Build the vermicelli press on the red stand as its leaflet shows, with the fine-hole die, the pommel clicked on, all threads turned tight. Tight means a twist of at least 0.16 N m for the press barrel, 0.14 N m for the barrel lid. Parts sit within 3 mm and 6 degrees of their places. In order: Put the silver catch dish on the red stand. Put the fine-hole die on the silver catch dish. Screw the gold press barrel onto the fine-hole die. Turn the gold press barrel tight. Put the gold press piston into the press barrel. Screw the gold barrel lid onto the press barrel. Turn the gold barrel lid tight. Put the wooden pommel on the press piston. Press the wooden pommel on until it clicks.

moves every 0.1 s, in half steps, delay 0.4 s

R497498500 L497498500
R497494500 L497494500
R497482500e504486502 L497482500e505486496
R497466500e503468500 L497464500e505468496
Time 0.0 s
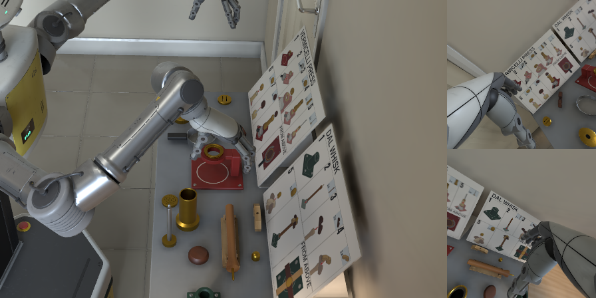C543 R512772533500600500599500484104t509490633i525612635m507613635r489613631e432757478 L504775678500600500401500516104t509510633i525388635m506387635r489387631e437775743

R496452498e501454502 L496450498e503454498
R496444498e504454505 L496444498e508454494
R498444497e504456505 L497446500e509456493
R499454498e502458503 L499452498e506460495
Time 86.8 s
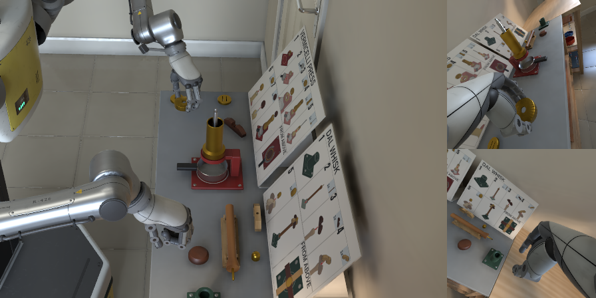C543 R487784479500600500600500500017t515528634i517574635m506547580r489543571e380744451 L487826650500600500435500576048t513484634i526419635m507419635r489454560e434745744

L520400448t502477496i499511498
L521402446t502477496
L519402447t502477496
L522406444t502477496
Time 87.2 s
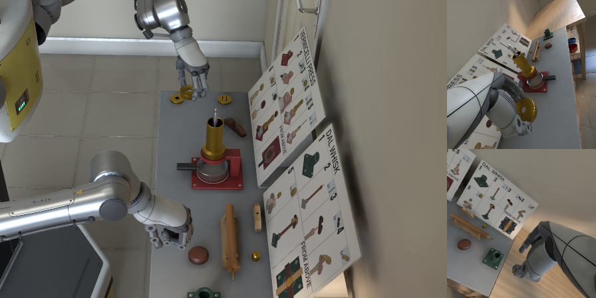C543 R487784479500600500600500500017t515528634i517574635m506547580r489543571e380744451 L491806639500600500435500576048t513484634i526419635m507419635r489454560e441736738

R497496502 L525412437t502477496
L530438425t502477496e555470431
L536470410t502477496e565484418
L537506408t502477496e569506416
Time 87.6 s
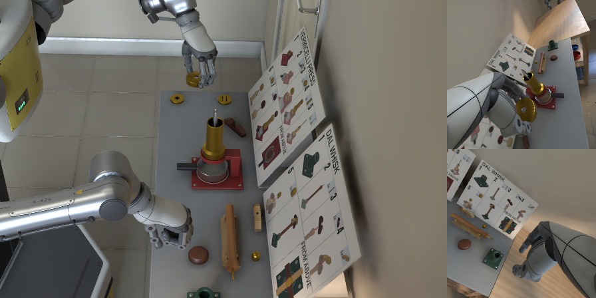C543 R487784479500600500600500500017t515528634i517574635m506547580r489543571e380744451 L496786628500600500435500576048t513484634i526419635m507419635r489454560e449727729

L534536417t502477496e564526422
L526546439t502477496e548532442
L516540462t502477496e532528463
L506526482t502477496
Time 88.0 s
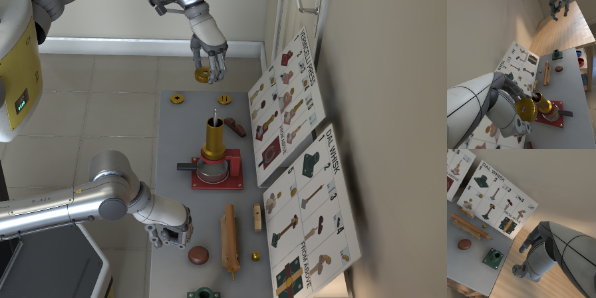C543 R487784479501600500600499500017t515528634i517574635m506547580r489543571e380744451 L503775610500600500435499576048t513484634i526419635m507419635r489454560e462724713

Lt502477496
L498502501t502477496
Lt502477496
Lt502477496
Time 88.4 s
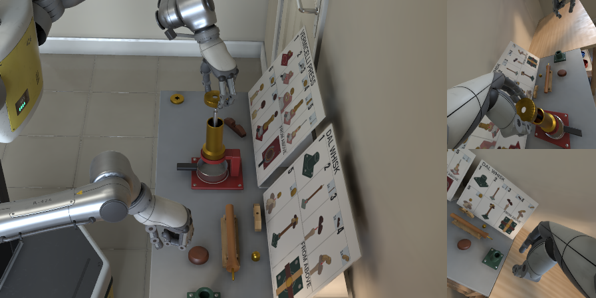C543 R487784479500600500600500500017t515528634i517574635m506547580r489543571e380743451 L509784598500600501435499576048t513484634i526419635m507419635r489454560e469728704

L498504501t502477496
L497516502t502477496
L497526502t502477496
L498530501t502477496
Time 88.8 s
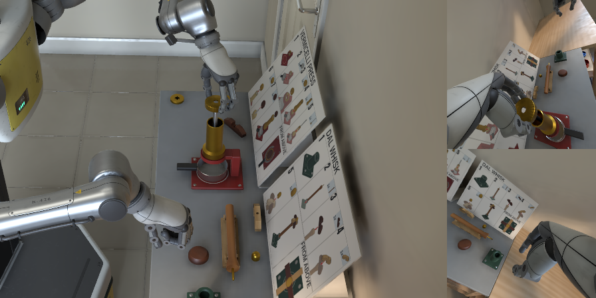C543 R487784479501600500600499500017t515528634i517574635m506547580r489543571e380743451 L509785598500600500435500576048t513484634i526419635m507419635r489454560e469729704

L498532501498500501500t502477496
L498534504t502477496
L498534504t502477496
L497528502t502477496
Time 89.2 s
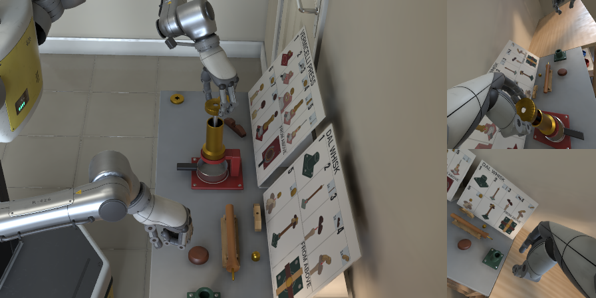C543 R487784479501600500600499500017t515528634i517574635m506547580r489543571e380744451 L509789597500600500435500576048t513484634i526419635m507419635r489454560e470732703

L497522502t502477496
L497518502t502477496
L497512502t502477496
Lt502477496
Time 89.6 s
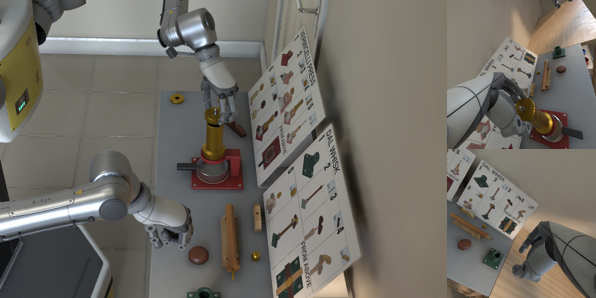C543 R487784479501600500600499500017t515528634i517574635m506547580r489543571e380743451 L509796597500600500435500576048t513484634i526419635m507419635r489454560e471737704

Lt502477496
Lt502477496
Lt502477496
L496500501500516500500t503471494i498513498m499515496
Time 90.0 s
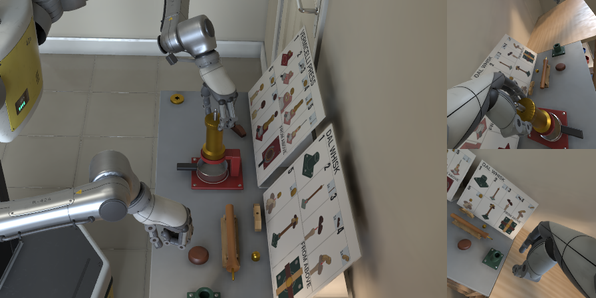C543 R487784479501600500600499500017t515528634i517574635m506547580r489543571e380743451 L509800598500600500435500576049t513484634i526419635m507419635r489454560e471739704

L496500501500542500500t503470493i498514497m499515495
L497500502500564500500t503470493
L497500502500578500500t503470493
L498500501500586500500t503471493e516524478
L497500502498596501500t503471494
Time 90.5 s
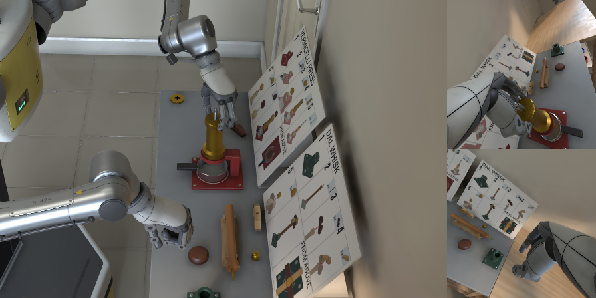C543 R487784479501600500600499500017t515528634i517574635m506547580r489543571e380743451 L509800598500600500441499581048t513484634i526419635m506419635r489454560e471738704

R500498503 L497500502498602501500t503470493
L497500502498606501500t503470493
L497498502498606501500t503470493
L497498502500606500500t503470493
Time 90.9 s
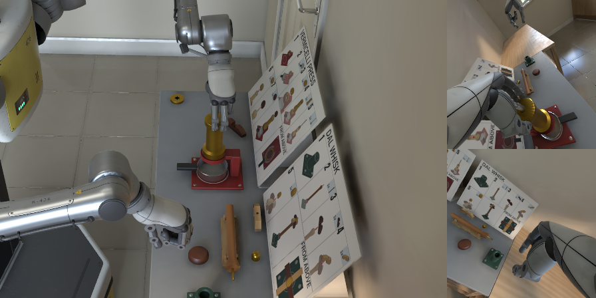C543 R486784479501600500600499500017t515528634i517574635m506547580r489543571e380744451 L509800598500600501495499600048t513484634i526419635m506420635r489454560e473741700

L498500504501606502500t503470493e526512388
L498500504503606500500t503470493e521492382
L498498501503600500500t502470493m500515495
L498498501503584500500t502471494e506484407
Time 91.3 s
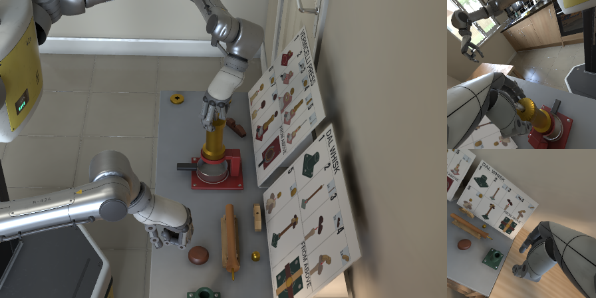C543 R487784479501600500600499500017t515528634i517574635m506547580r489543571e380744451 L508800598500600499565500576048t513484634i526419635m506419635r489454560e480750685

L500498503503564500500t502471493e500470429
L498498504503534498500t502471494
Lt502471494
L500498503502502499500t502471493
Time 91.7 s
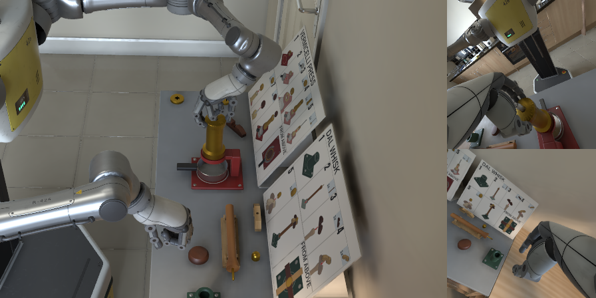C543 R487784479501600500600499500017t515528634i517574635m506547580r489543571e380744451 L508800598500600499599501512048t513483634i526419635m506419635r489454560e483748665

Lt502471493
Lt502471494
Lt501481497i499510499m500510497
Lt500495500i500502500m500503500
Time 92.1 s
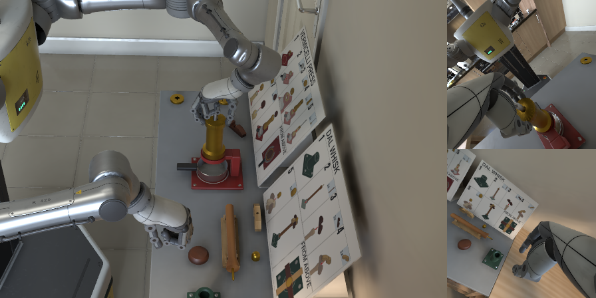C543 R487784479501600500600499500017t515528634i517574635m506547580r489543571e380744451 L508800598500600499600500490048t513483634i526419635m507419635r489454560e483745661

L498500501503498500500t500501500i500499500m500499500
hold
L500500503502490499500i500499500m500499500
L501498504502470499500t500501500i500499500m500499500e498496517
L499498506500446500500t499503500i500497500m500496500
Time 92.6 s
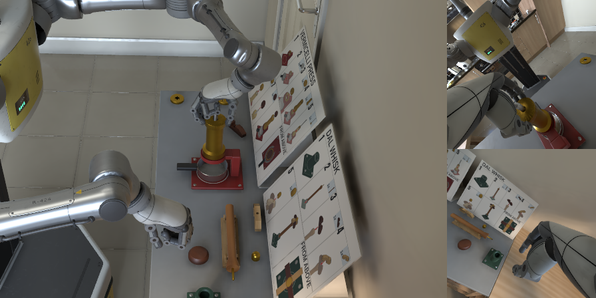C543 R487784479501600500600499500017t515528634i517574635m506547580r489543571e380744451 L508800598499600500600501491051t513485634i526418636m507418635r489454560e483745661

L499498506499420498500t499506500i499492500m500492500r500502504
L499498506499402498500t499504500m500493500r500501506e491488586
L498496504498394501500t500501500i499496500m500496500r500501507
L498496504498394501500r500501506e474474599
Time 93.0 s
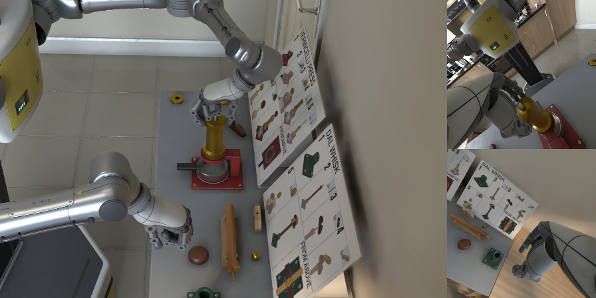C543 R487784479501600500600499500017t515528634i517574635m506547580r489543571e380743451 L508800597500600500598500518056t512487634i526415636m507415635r489454560e482744665

L498498504497394500500t500498500i500501500r500501505
L498498504499396498500e465452581
L498498504499400498500
L500498503498404497500r500500501e463422537
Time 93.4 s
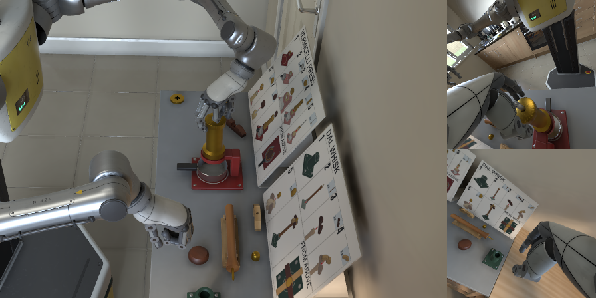C543 R487784479501600500600499500017t515528634i517574635m506547580r489543571e380743451 L508800597500600501567499575064t512490634i525409636m507410635r489455567e479740684

L498498504496414498500
L495496504496424498500
L494498502499428498500e491492515
L494498502499422498500e509550524
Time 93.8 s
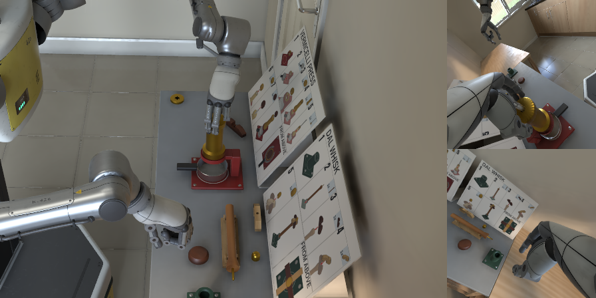C543 R487784479500600500600500500017t515528634i517574635m506547580r489543571e380744451 L509801598500600502499498600062t512488634i526410636m507410635r489456571e472727697

L500500503498410497500
L501498504498402497500
L498498501498398497500
L497496500500396497500e529500427
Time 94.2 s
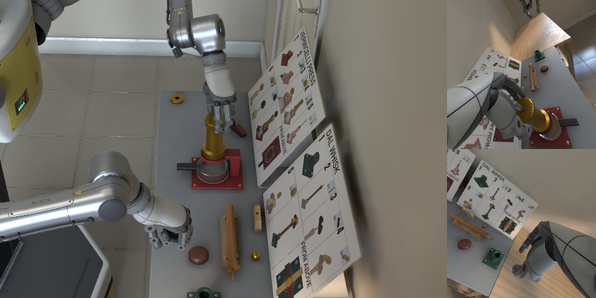C543 R487784479501600500600499500017t515528634i517574635m506547580r489543571e380744451 L508800598499600502447498585062t512488634i526410636m507410635r489456571e469723700

L499496498502394499500
L500496500503394498500e525484396
L498498501503394498500e519478391
L497498502503394498500e512476389
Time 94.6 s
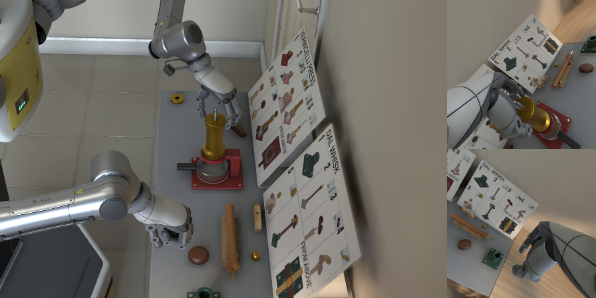C543 R487784479500600500600500500017t515528634i517574635m506547580r489543571e380743451 L508800598499600499404499527062t512488634i526410636m507410635r489456571e474728693

L497496502503396498500
L497496502504410499500e502488409
L497496502503426500500e492472422
L498496504503454500500
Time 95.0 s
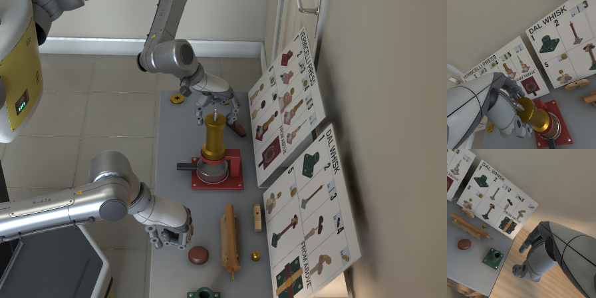C543 R487784479500600500600500500017t515528634i517574635m506547580r489543571e380744451 L508800598499600498412499453062t512488634i526410636m507410635r489456571e477724672

hold
L500496503502496499500
L500498503
hold
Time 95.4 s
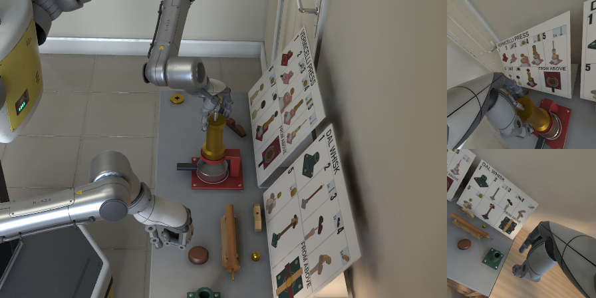C543 R487784479500600500600500500017t515528634i517574635m506547580r489543571e380744451 L508800598499600499448499415062t512488634i526410636m507410635r489456571e477720658

Lt500499500i500501500m500501500
L497498502500502500500t501495500i500504500m500505500
L498498504i500505500
L498498504500502500500t501495500i500505500m500505500
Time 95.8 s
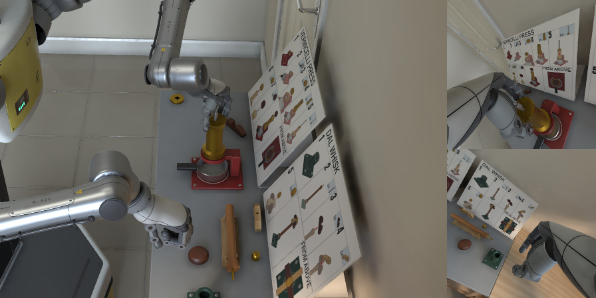C543 R487784479501600500600499500017t515528634i517574635m506547580r489543571e380744451 L508800598500600500449500414062t512488634i526410636m507410635r489456571e477720657

L500498503t501496500i500505500m500505500
L500498503500502500500t501496500i500505500m500505500
L498498501500504500500t500499500i500502500m500501500
L497498502500520500500t501487498i499506499m500505498r500500498
